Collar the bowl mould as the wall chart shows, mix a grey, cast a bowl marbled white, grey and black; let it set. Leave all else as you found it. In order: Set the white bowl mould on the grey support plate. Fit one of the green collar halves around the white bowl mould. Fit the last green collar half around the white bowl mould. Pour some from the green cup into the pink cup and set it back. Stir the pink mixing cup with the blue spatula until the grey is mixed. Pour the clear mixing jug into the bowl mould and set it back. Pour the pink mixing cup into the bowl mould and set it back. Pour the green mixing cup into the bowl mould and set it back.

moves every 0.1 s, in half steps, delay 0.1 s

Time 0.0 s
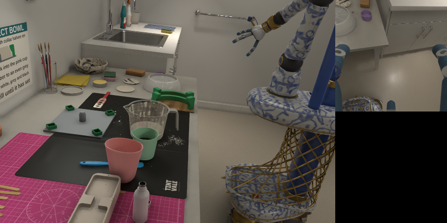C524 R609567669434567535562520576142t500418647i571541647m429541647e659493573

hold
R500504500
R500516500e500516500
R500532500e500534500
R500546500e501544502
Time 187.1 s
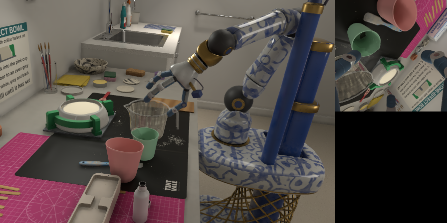C524 R499580452433575498426433498110t500437646i555532647m446531646e608518497

hold
hold
hold
hold
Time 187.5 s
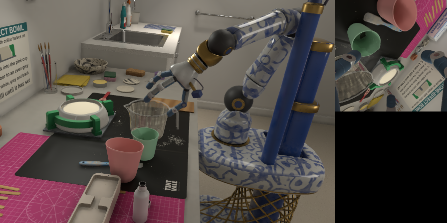C524 R499580452433575498426433498110t500437646i555532647m446531646e608518497

hold
hold
hold
hold
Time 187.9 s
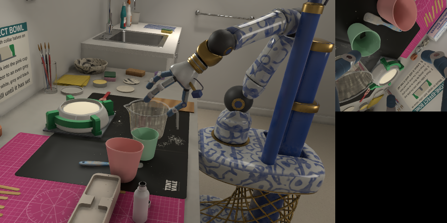C524 R499580452433575498426433498110t500437646i555532647m446531646e608518497

hold
hold
hold
hold
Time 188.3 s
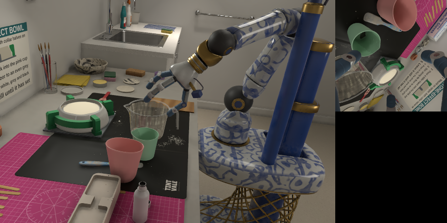C524 R499580452433575498426433498110t500437646i555532647m446531646e608518497

hold
hold
hold
hold
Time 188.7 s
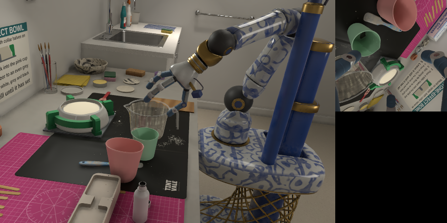C524 R499580452433575498426433498110t500437646i555532647m446531646e608518497

hold
hold
hold
hold
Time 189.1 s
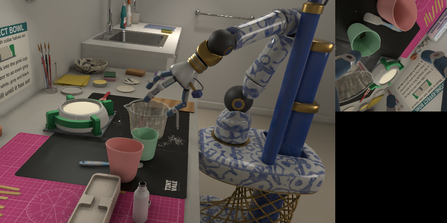C524 R499580452433575498426433498110t500437646i555532647m446531646e608518497

hold
hold
hold
hold
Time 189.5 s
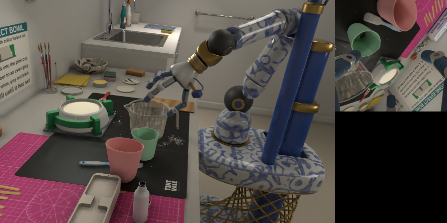C524 R499580452433575498426433498110t500437646i555532647m446531646e608518497

hold
hold
hold
hold
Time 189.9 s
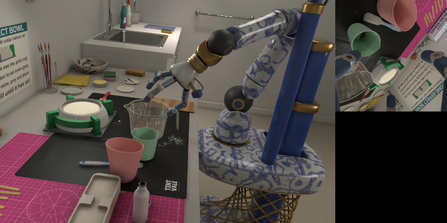C524 R499580452433575498426433498110t500437646i555532647m446531646e608518497

hold
hold
hold
hold
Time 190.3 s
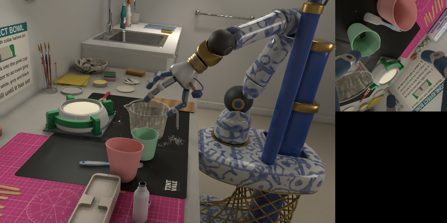C524 R499580452433575498426433498110t500437646i555532647m446531646e608518497

hold
hold
hold
hold
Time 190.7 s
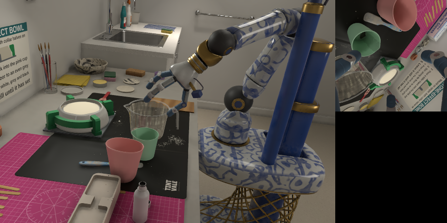C524 R499580452433575498426433498110t500437646i555532647m446531646e608518497

hold
hold
hold
hold
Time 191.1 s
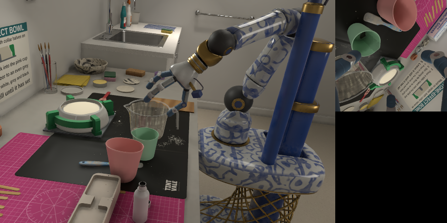C524 R499580452433575498426433498110t500437646i555532647m446531646e608518497

hold
hold
hold
hold
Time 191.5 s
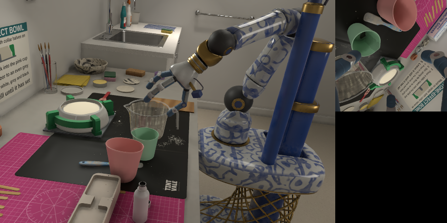C524 R499580452433575498426433498110t500437646i555532647m446531646e608518497

hold
hold
hold
hold
